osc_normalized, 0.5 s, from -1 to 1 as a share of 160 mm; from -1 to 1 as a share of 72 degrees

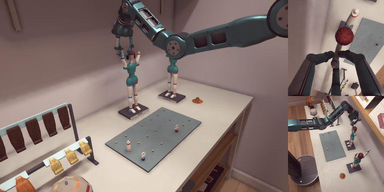R 732 28 359, 16 -4 -99, -96 21 -17, 13, tips 0 -14 152, 13 7 152, -13 8 152. Base. Camera -10 674 596, 61 -66 -44, -74 -67 -2

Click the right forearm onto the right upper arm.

[0.000, 0.000, 0.000, 0.000, 0.000, 0.000, 0.59, 0.000, -0.067, 0.000, 0.052, 0.033, 0.001, -0.059, 0.034, 0.001, 0.000, 0.000, 0.000]
